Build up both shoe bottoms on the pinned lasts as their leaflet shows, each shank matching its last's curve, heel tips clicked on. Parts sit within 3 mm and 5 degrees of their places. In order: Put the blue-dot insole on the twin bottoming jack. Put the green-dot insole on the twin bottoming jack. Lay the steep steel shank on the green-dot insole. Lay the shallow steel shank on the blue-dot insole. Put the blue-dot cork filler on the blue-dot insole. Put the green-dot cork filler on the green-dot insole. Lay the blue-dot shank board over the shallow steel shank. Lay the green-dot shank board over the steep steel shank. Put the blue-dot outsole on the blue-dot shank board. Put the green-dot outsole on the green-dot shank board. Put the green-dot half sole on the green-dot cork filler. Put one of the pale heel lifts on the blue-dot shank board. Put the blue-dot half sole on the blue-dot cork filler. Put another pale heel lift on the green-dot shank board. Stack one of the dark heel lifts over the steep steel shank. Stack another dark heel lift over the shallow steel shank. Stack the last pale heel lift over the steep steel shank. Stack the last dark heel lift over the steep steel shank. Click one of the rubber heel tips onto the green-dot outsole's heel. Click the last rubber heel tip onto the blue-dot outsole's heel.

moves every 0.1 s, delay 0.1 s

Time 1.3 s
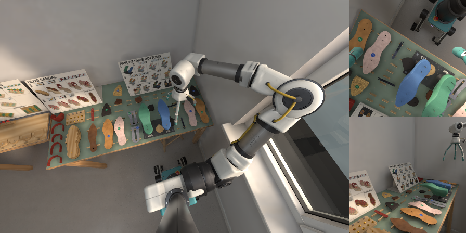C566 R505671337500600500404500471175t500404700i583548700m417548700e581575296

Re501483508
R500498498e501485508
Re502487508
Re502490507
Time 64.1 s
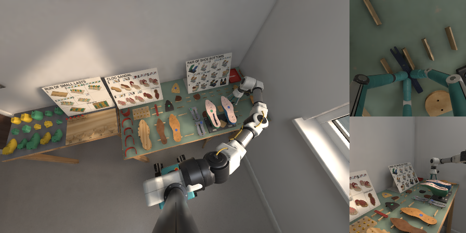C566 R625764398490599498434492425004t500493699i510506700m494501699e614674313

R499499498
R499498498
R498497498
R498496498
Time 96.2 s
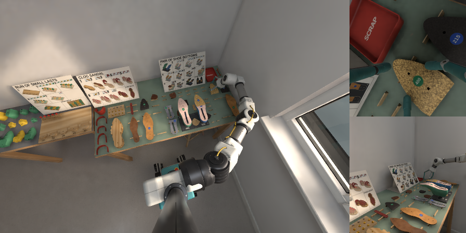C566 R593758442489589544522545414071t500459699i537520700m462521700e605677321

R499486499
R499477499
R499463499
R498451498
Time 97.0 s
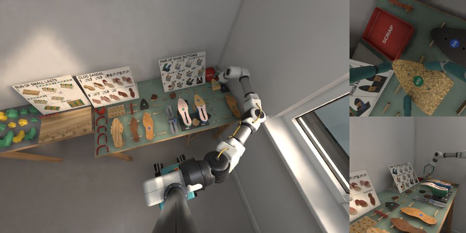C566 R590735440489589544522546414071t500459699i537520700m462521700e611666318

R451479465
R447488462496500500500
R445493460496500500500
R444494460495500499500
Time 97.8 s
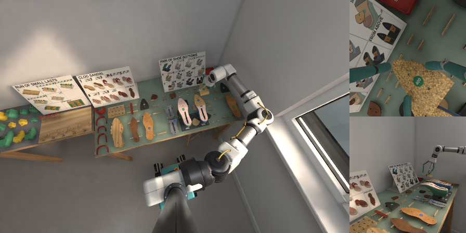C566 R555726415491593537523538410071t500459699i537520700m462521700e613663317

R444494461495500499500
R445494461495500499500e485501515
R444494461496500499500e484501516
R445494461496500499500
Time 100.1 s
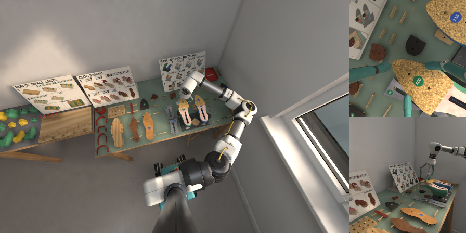C566 R513728387494597525523526406071t500459699i537520700m462521700e597667331

R499502499
R500505499
R500510499
R499511499
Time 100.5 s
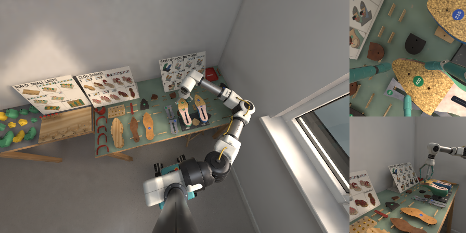C566 R513729387494597524523525406071t500459699i537520700m462521700e597668331

R499508498
hold
hold
hold
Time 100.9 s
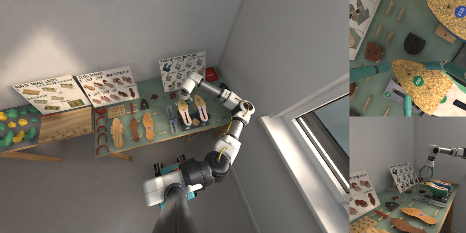C566 R513732387494597524523525406071t500459699i537520700m463521700e597669330

hold
Rt500498500i500501500m500501500
Rt500493500i504503500m496503500
Rt500491500i506505500m494504500
Rt500493500i506504500
R500499499
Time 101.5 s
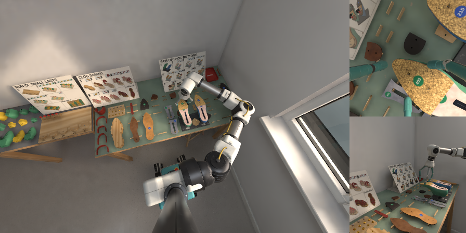C566 R513732387494597524523525406086t500450699i543524700m457524700e597669330

R500497499t500501500i499499500m501499500
R499485499t500503500i496498500m503498500
R499472498t500502500i498499500m501499500
R497466493
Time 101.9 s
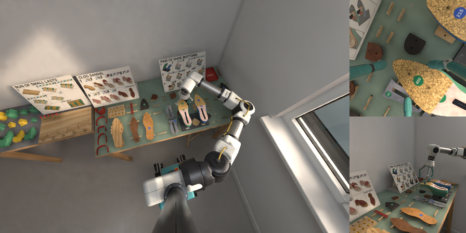C566 R513728387494597524523525406082t500452699i541523700m459523700e597667331

R495471485499498499500
R491484472498492497500
R487497459495484495500
R484505448492476493500
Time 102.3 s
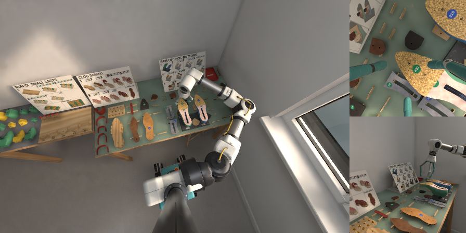C566 R511722379494597522531522408083t500452699i541524700m458523700e596665332

R482508443491471492500e490500506
R481509441489468492500
R481509441488466493500
R483511445487463494500
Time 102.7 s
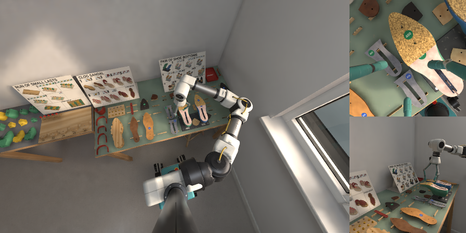C566 R505725358498600508564507424083t500452699i541524700m458523700e592666335

R484514449486462496500
R485523452489471497500
R486533455493483499500
R488546462
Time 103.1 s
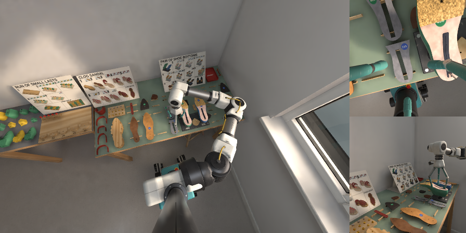C566 R500733340502600495588496452083t500452699i541524700m458523700e586671337

R492552472499498500500
R495549484
R498540492
R499524497
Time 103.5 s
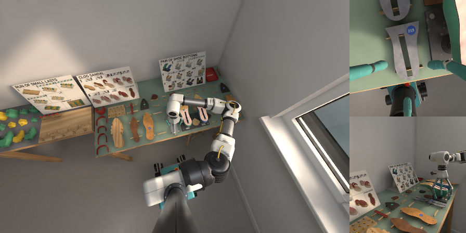C566 R498750333502600494589495454083t500452699i541524700m458523700e585679335

hold
hold
hold
R499510499500500501500
R498521498499500501500
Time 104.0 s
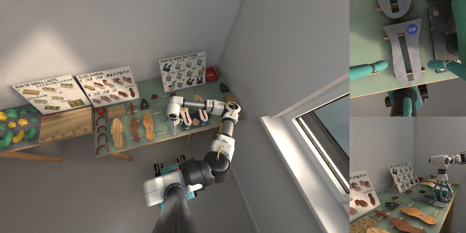C566 R498753333502600494589496454083t500452699i541524700m458523700e585681335

R499528498
R499524498
R499515499
hold
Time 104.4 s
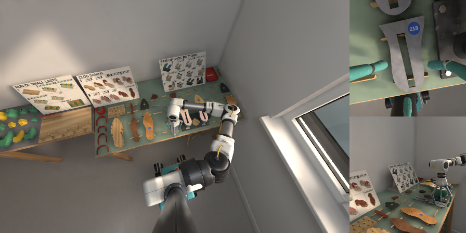C566 R498762333501600493589496454083t500452699i541524700m458523700e585685333

hold
Rt500503500i497499500m503499500
Rt500508500i493496500m508496500
Rt500512500i490494500m511494500
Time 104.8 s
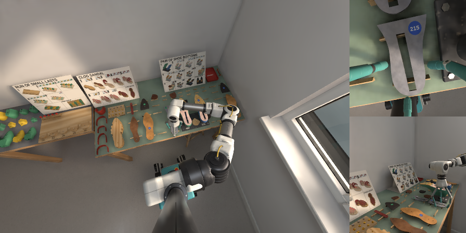C566 R497763333501600493589496454075t500456699i538522700m462522700e585685333

Rt500503500i496498500m504498500
Rt500502500i496497499m503498499
hold
Rm503499499
Ri497498499
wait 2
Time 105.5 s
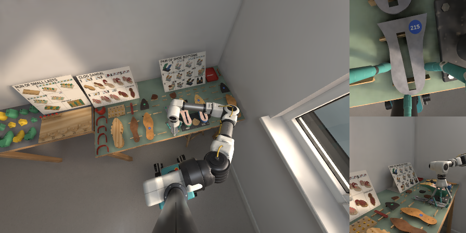C566 R497763333501600493589496454068t500460700i535520699m466520699e585685333

R499498499i496498500
R499497499
R499496499
R499494499
R499487499
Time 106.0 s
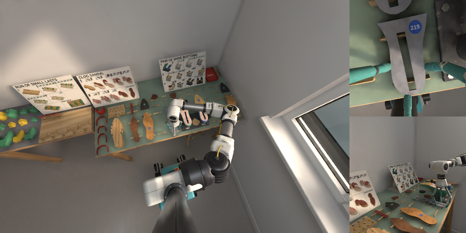C566 R497762333501600493589496454068t500460700i535520700m466520699e585685333

R500478499
R500463498
R500450498
R501439499
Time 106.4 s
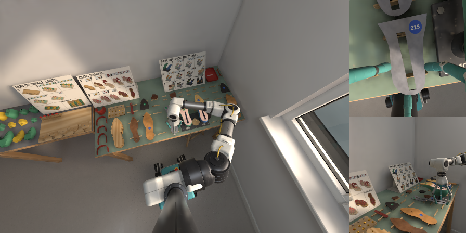C566 R497754333501600493589496454068t500460700i535520700m466520699e585680334

R505435501e506469507
R518438505
R533447510i497497499
R548464515501500500500
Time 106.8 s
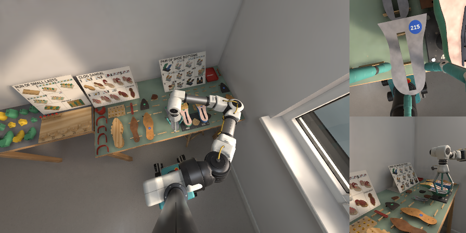C566 R501732334501600493589496454068t500460700i535520700m466520699e590670335

R558479519502501500500
R563491521503500500500
R565496521
R565498521503500500500
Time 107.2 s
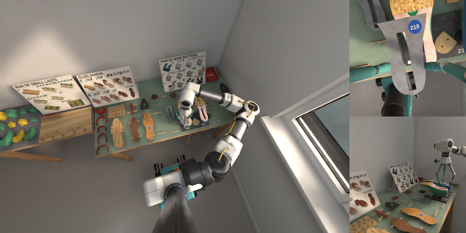C566 R521725341500600496589498454068t500460700i535520699m466520699e609663322

R564499521
R563499520503500499500
R560499520503500499500
R550503517
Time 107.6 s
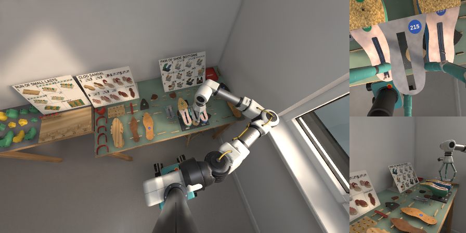C566 R544725349500600498589499454068t500460700i535520699m466520699e622658306

R539508512
R524516507
R513520504
R505516501
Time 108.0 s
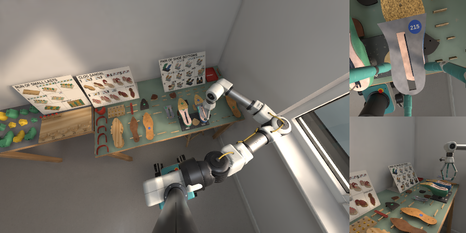C566 R557729354500600500589500453068t500460700i535520699m466520699e627656299

R500508500501500500500
hold
R499499498
hold
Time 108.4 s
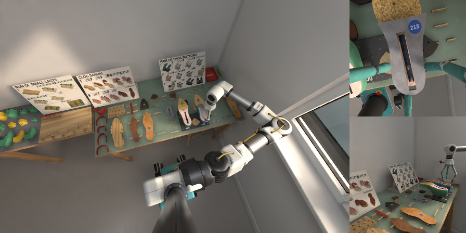C566 R558732354500600500589500454068t500460700i535520699m466520699e627656299

hold
R498501498501500500500
R498503497502499500500
R498506497
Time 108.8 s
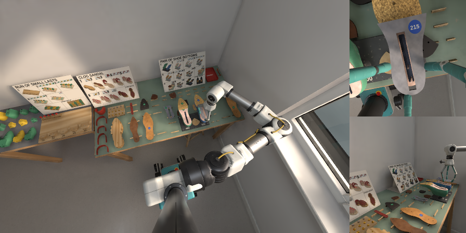C566 R558733354500600501589500454068t500460700i535520699m466520699e627656298

R499508497
R499510498
R499511499
R500512499
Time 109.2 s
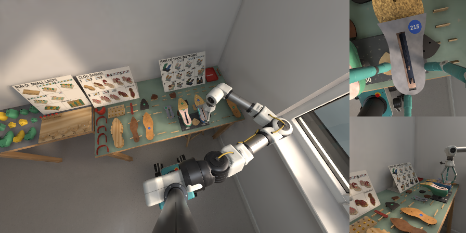C566 R557736354500600502589501454068t500460700i535520699m466520699e627657298

R500512499
R499508499
R499504498
R499500498
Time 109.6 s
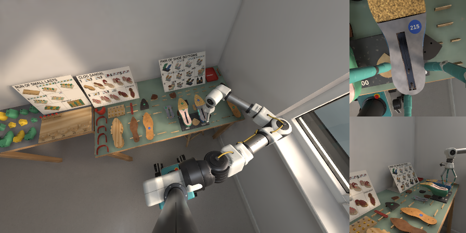C566 R557740354500600502589501454068t500460700i535520699m466520699e627657298

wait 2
Ri497498500m501499500
Rt500501500i499499500
Rt500499500i501500500m499500500
Rt500498500i501501500m499501500
Rt500498500i502501500m498502500
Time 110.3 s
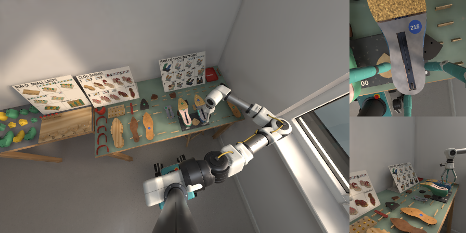C566 R557740353500600502589501454069t500459700i536520699m465520699e627657298

Rt500497500i502501500m498502500
Rt500495500i504502500m495503500
Ri503502500
Rt500498500
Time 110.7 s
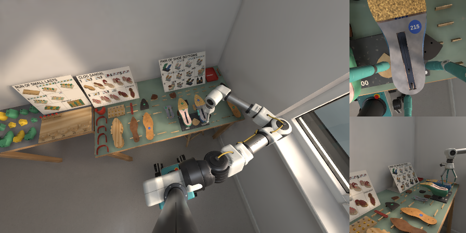C566 R557740353500600502589501454078t500454700i539522699m461522699e627657298

hold
R499496499
R499485499
R499473499t500499500i501501500m498501500
R497469499
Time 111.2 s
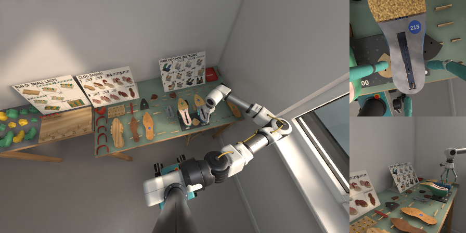C566 R557738353500600502589501454080t500453700i540523699m460523699e627657298

R493474500i501501500
R480483503499498500500
R465490507498496499500e481509531
R451493511497493499500e470513544
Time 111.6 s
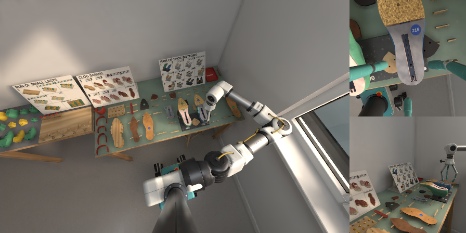C566 R554730354500600501589501455083t500452700i541524699m458524699e624658303

R442495513496490499500
R437495513496488499500
R436495513495487499500
R436494513495487499500
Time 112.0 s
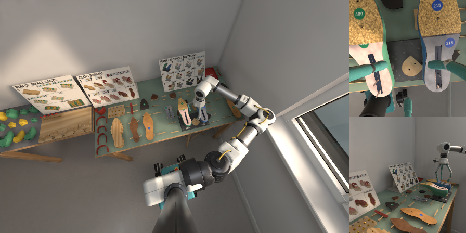C566 R534728359501600497594498466083t500452700i541524699m458524699e608663322

R436494513495487499500
R436494513495487500500
R437494513496487500500
R439497513496488500500
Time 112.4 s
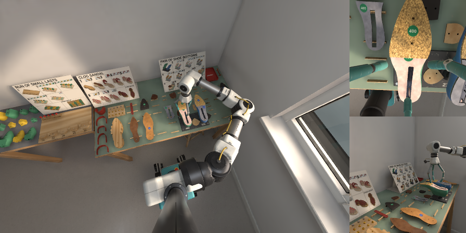C566 R512727363503599490598495482083t500452700i541524699m458524699e587667337

R442504512496489500500
R453519509
R466534506499496501500
R482549502
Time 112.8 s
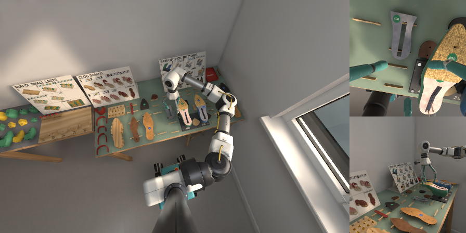C566 R494730368505599485600494494083t500452700i541524699m458524699e571670343

R493556500
R499552500
R500542499
R500525499
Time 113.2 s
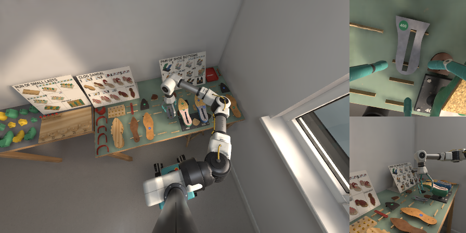C566 R491749368505599485600495495083t500452700i541524699m458524699e569678342

hold
hold
hold
R498510498500501499500
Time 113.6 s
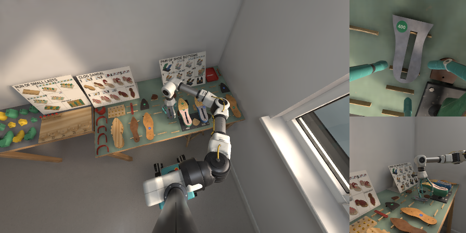C566 R491753368504599486600495495083t500452700i541524699m458524699e569679341

R497521497
R497527497
R499524498
R500515498
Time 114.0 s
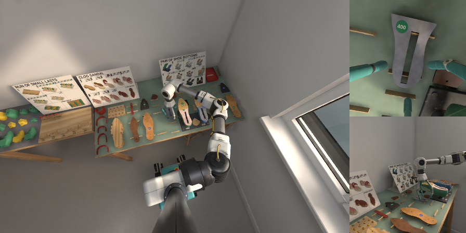C566 R491760368505599485600494494083t500452700i541524699m458524699e567682341

hold
hold
Rt500503500i498498500m502499500
Rt500508500i493495500m507496500
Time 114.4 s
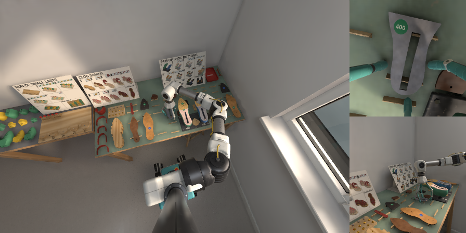C566 R491763368505599485600494494083t500452700i541524699m458524699e567683341

Rt500512500i490494500m510494500
Rt500502500i498499500m502499500
Rt500502500i496498500m503498500
Rt500504499i495496499m504497499
hold
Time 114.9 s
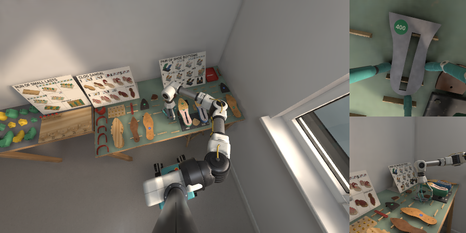C566 R491763368505599485600494494068t500460700i535520699m465520699e567683340

hold
R499498499
R499497499m503498500
R499496499i497496500
R499494499
R500488499
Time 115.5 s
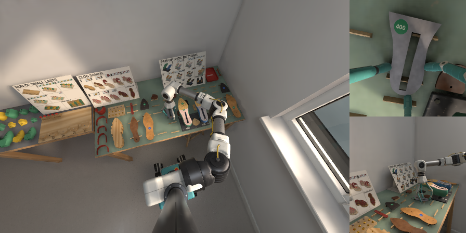C566 R491763368505599485600494494068t500460699i535520700m465520699e567683341

R500479499
R500465499
R500454498500500499500
R500443498
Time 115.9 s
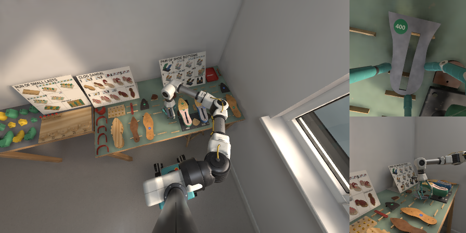C566 R491755368505599485600494494068t500460699i535520700m466520699e568678342

R502438496
R511438491500500500500
R522445484501500500500e528469498
R537460475504500501500e547470489
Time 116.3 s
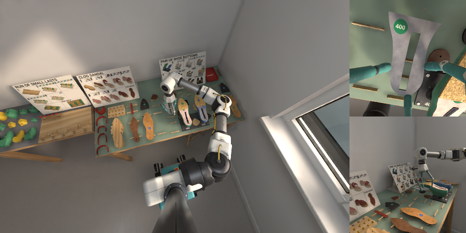C566 R493734366505599486600494494068t500460699i535520700m466520699e573669343

R547475468506500502500e560477479
R553489463507500503500
R554496462507500503500
R552500463506500502500
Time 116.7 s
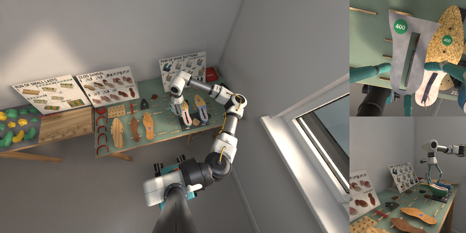C566 R509725356502600494600497494068t500460699i535520700m466520699e595662333

R546501467505500501500
R534507476503500501500
R521512485
R509511493
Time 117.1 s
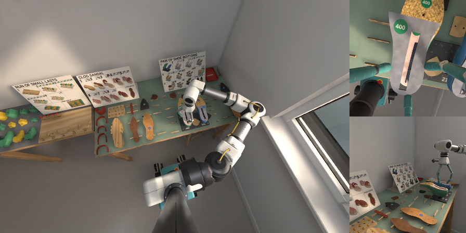C566 R524727347500600501600500494068t500460699i535520700m466520699e609661322

hold
R499500498
Ri495496499
hold
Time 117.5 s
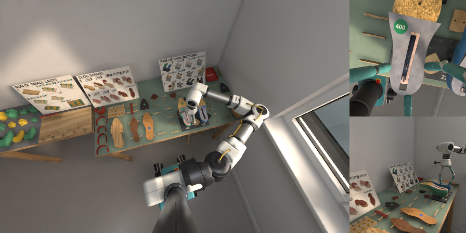C566 R525729345500600500600500494067t500460699i535520700m466520699e610662321

R499499499
R499502498501500499500
R499504497502500499500
R499508497
R499510498
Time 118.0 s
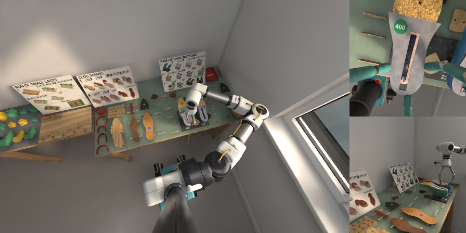C566 R525730345501600501600499494067t500460699i535520700m466520699e610662321

R499514498
R499516499
R499518499
R499517499
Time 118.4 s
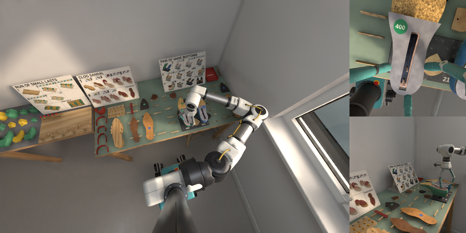C566 R525736345501600501600499494067t500460699i535520700m466520699e610664321

R500512499
R500505499501500500500
hold
R499499498
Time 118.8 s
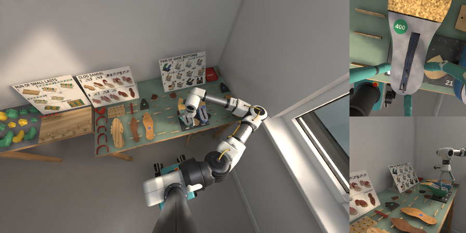C566 R525740345501600502600499494067t500460699i535520700m466520699e610665321

hold
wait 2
Rt500502500i498498500m501499500
Rt500499500i500500501m500500501
Ri501500500m499500500
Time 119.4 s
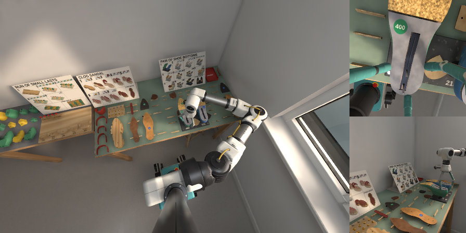C566 R525740345501600502600499494069t500459700i536520700m465520700e610665321

Rt500498500i501501500m499501500
Rt500498500i502501499m498501499
Rt500497500i503501500m497502500
Rt500496500i504502500m496502500
